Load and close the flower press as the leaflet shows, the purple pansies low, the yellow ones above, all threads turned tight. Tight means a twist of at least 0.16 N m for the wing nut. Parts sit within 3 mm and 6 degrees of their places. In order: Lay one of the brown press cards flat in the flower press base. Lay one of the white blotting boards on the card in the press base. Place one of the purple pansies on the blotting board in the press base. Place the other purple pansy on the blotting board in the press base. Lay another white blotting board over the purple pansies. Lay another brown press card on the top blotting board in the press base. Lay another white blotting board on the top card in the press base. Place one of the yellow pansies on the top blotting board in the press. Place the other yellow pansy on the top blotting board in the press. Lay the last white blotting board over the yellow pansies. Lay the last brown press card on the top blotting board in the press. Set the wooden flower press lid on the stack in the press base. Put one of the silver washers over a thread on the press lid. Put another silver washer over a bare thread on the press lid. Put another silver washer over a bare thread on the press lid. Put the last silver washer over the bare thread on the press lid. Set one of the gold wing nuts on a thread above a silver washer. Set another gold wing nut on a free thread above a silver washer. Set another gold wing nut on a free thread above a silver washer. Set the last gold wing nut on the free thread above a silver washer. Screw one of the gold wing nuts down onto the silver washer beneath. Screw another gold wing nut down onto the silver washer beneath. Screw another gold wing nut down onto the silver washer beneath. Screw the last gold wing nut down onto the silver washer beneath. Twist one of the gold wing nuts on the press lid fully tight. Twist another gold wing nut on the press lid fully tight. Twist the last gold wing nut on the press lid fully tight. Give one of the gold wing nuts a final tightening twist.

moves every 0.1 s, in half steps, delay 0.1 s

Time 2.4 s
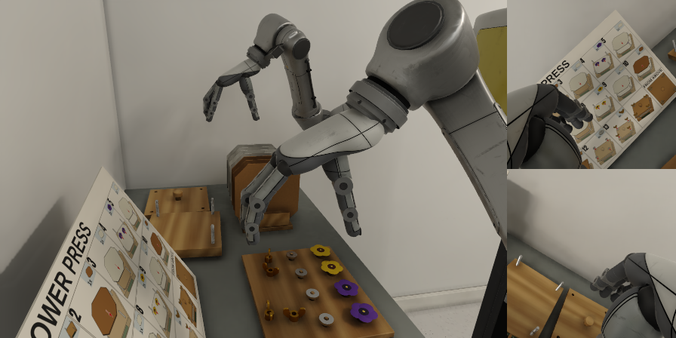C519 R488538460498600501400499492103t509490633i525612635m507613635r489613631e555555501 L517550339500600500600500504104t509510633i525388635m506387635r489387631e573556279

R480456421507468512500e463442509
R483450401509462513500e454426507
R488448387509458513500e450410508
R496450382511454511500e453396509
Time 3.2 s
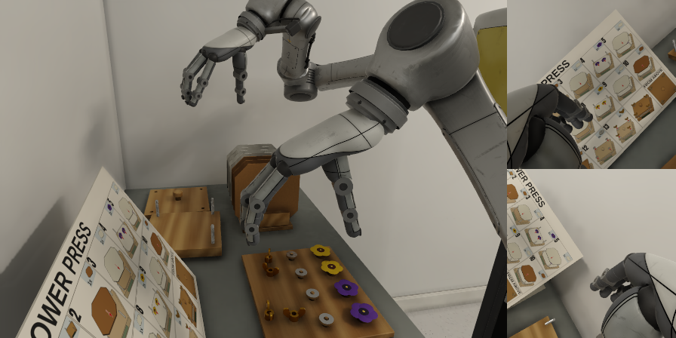C519 R484522419483598512423495437103t509490633i525612635m507613635r489613631e538512505 L517550339500600500600500504104t509510633i525388635m506387635r489387631e573556279

R521494456507470491500e501360518 Le500500498
R517496481503480490500e513364517
R512494503499488488500e525370518
R507488520497496486500e536378522
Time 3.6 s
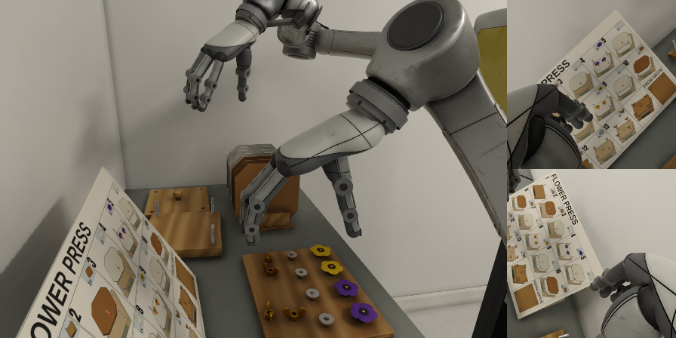C519 R488522413488598515433503425103t509490633i525612635m507613635r489613631e540483508 L517550339500600500600500504104t509510633i525388635m506387635r489387631e573556279

R504484532493502486500e544390523
R501478538489506489500e548406523
R497476542487510491500e547420519
R495474540487512493500e543434515
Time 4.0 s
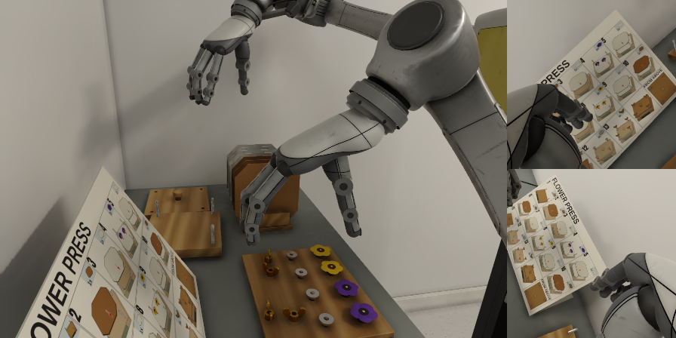C519 R488518420497600509431504428103t509490633i525612635m507613635r489613631e550462512 L517550339500600500600500504104t509510633i525388635m506387635r489387631e573555279

R496474534488512495500e537452513
R498478528488510497500e529464508
R497484520492506499500e521476507
R499490512496504500500e510488503
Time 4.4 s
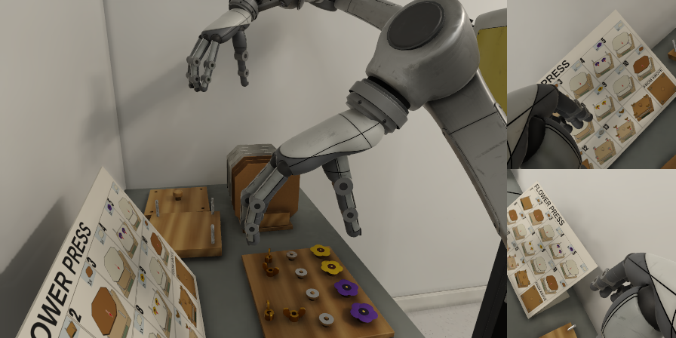C519 R487514426500600501426500432103t509490633i525612635m507613635r489613631e557454515 L517550339500600500600500504104t509510633i525388635m506387635r489387631e573555279

hold
hold
R502498500
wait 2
Ri499500500m500493500r500498500
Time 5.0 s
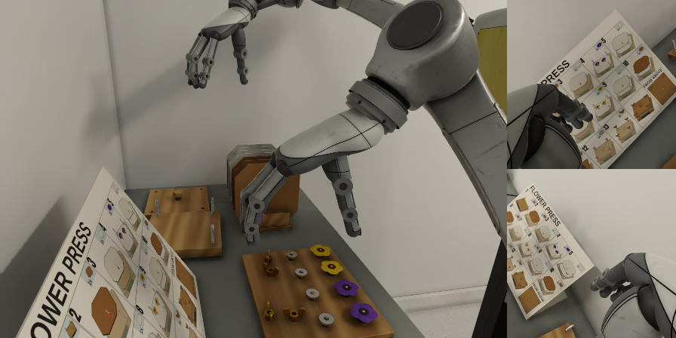C519 R486514427500600500426500433103t509490633i525612635m507613635r489613631e558453515 L517550339500600500600500504104t509510633i525388635m506387635r489387631e573555279

Ri496500500m499472494r499479500
Ri493500500m499447474r499445485
Ri493500499m500447452r500439458
Rm501469459r501460444
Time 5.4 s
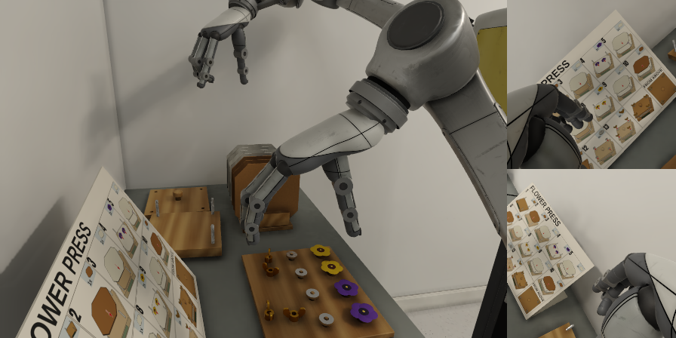C519 R486514427500600500426500433077t509490633i518610635m505557607r488556612e558453515 L517550339500600500600500504104t509510633i525388635m506387635r489387631e573555279

Ri498502499r502487460
hold
Rm500500494r500500495
R504500502t501504501i499500500m500500495r500500498
